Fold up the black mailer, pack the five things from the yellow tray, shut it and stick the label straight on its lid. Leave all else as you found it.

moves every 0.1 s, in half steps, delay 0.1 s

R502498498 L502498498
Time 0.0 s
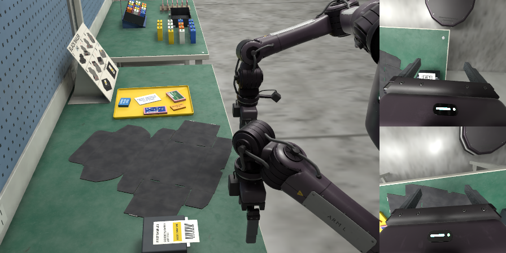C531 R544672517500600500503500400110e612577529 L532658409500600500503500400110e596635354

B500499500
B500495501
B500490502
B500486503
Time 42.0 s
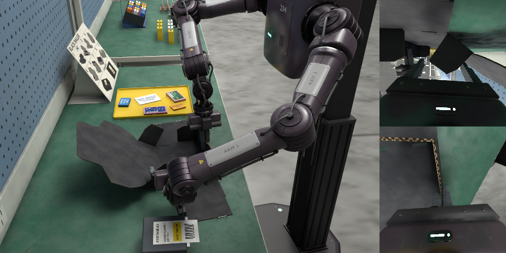C531 R512692532505598483597500524003e497593610 L483682492478533592403498477093e563616442

L549496515510502497492
L547504515508502497500
L543512517504502496488
L539518517502502494500
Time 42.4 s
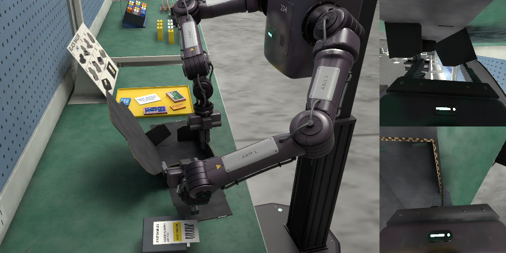C531 R512692532504598483597500524003e497593610 L491679494477525594403497477092e572619439

L533522514
L523522512
R496508500500504500500 L513522509
L507520508
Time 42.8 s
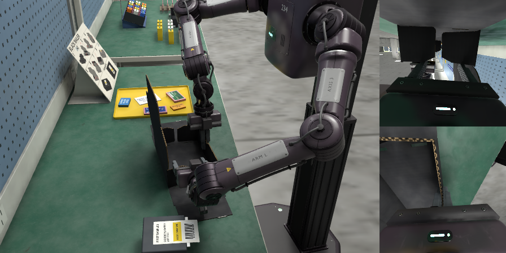C531 R512692532504598483597500524003e497593610 L498681496478523595402497478079e577621438

L503520508
L503520508
hold
hold
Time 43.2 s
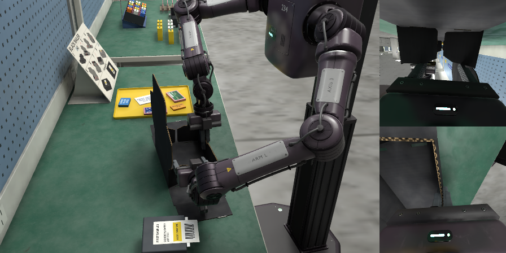C531 R512692532504598483597500524003e497593610 L498681498478522595402497478080e577621439

hold
R500500500500500500500
hold
hold
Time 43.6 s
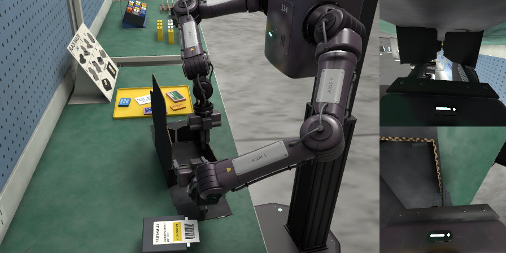C531 R512692532505598483597500524003e497593610 L497681498478522595402497478080e577621439

hold
R500500500500500500500
hold
hold
hold
R500500502500500500517
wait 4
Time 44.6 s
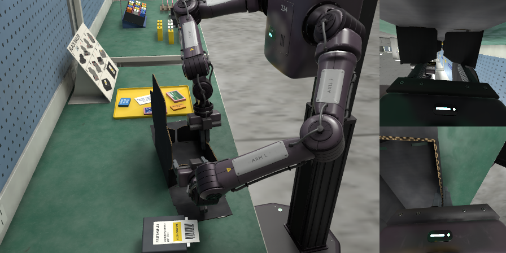C531 R512692532505598483597500525003e497593610 L497681498478522595402497478080e577621439

hold
R500490500500502500500
R500456500500504502500
R498426504500498502480
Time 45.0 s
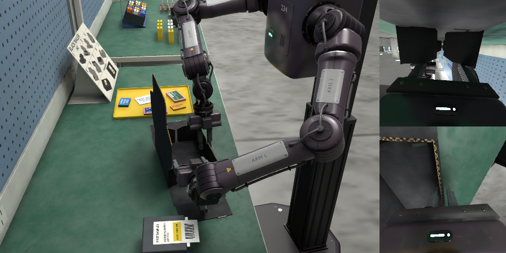C531 R512692532505598483597500524020e497593610 L497681498478522595402497478080e577621439

R493430514500486502500
R491448521500474502500
R490470523500462504500
R488486523500454506500e499470514
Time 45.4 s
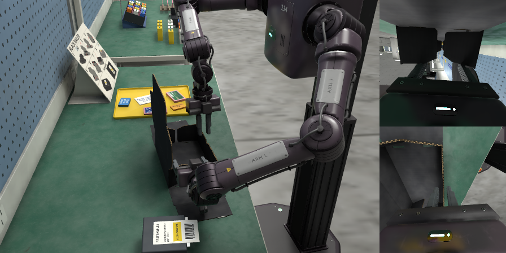C531 R511677534504598483594502534020e496585615 L497681498478522595402497478080e577621439

R486494525500450506500
R484494529500448506500
R486496531500448506500
R486498531500450506500
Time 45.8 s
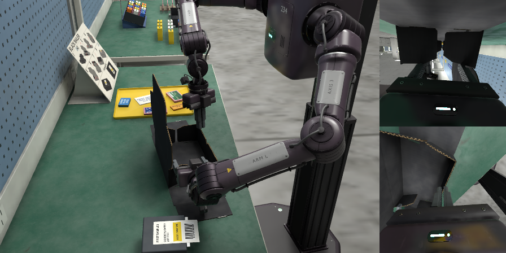C531 R508675540506599485575506566000e496579619 L497681498478522595402497478080e578622439

R484500531500450506500
R482498531499450508500
R484498531499450508500e503478512
R484498529500448506500 Le490498505
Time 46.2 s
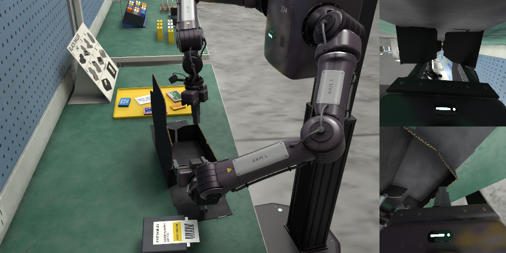C531 R504675547506599487543509590000e497576623 L497681498478522595402497478080e578622439

R484500531500448506500
R486498531499450508500e505480510
R482496531499450508500e505474508
R482498531500448506500e507484514
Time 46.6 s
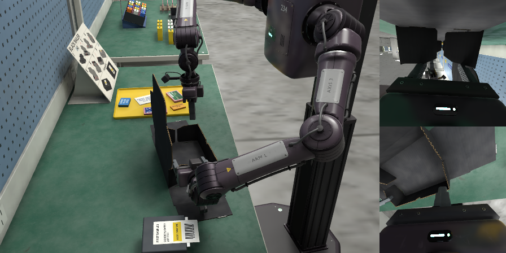C531 R501674554506599489504511599000e499571627 L497681498478522595402497478080e577621439

R484498531500448506500e507488514
R484498529499450508500
R484500529499450508500
R484500529500448506500
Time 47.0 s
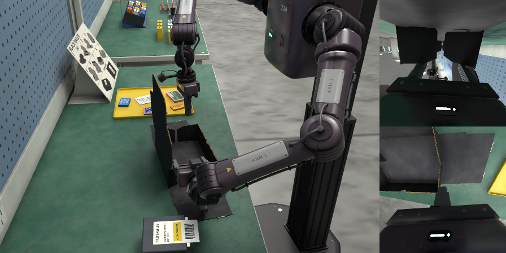C531 R497674560504599491465510593000e500567631 L497681498478522595402497478080e578621439

R482500529502448506500
R482504529502452506500
R482504531500456506500e509504523
R480506537500470506500e512514533
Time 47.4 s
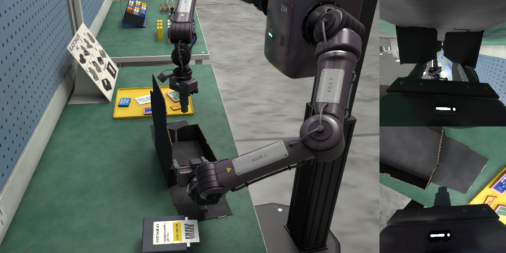C531 R493674567503600493431507572000e502565633 L497681498478522595402497478080e577621439

R473514550502506502500e516530539
R464522560504538500500e517534541
R462526564506550500500
R462530564506552500500
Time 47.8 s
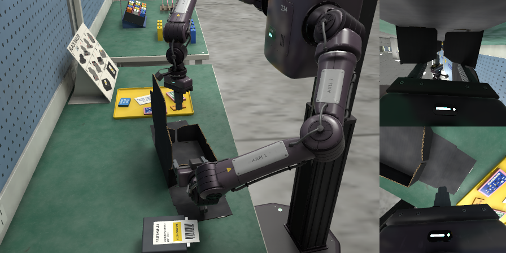C531 R487677577501600494432505573000e505570642 L497681498478522595402497478080e578622439

R464532560506552498500
R468536554504548498500
R475554543504534500500e504538506 Le494502506
R482562529504520500500e496544494
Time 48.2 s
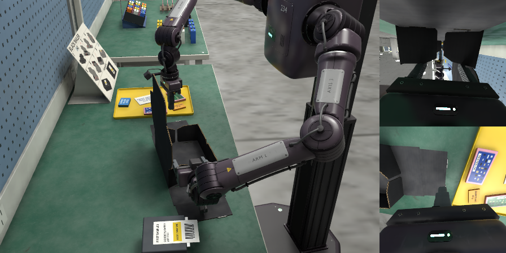C531 R479685591500600498465502594000e508575647 L497681498478522595402497478080e578622439

R493540514502510500500
hold
R500498498
hold
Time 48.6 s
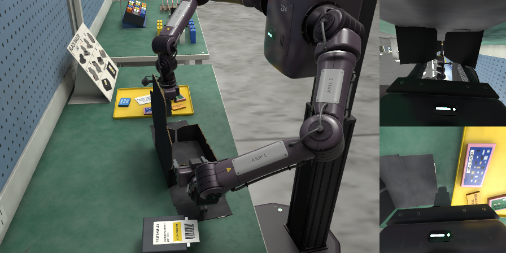C531 R476693595500600500475501597000e508581647 L497681498478522595402497478080e578622439

hold
hold
R498500498
R498500496
hold
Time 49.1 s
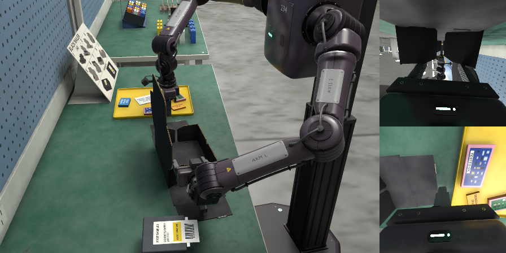C531 R476693595500600500474500597000e508581647 L497681498478522595402497478080e578622439

hold
R502504500
R502524500
R502544500
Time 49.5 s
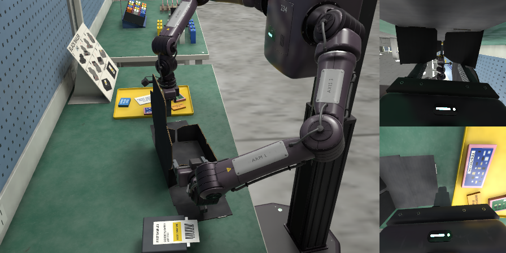C531 R476694595500600499474501597000e508581646 L497681498478522595402497478080e578622439

R502536500
R502516498
R502504494
R505502490
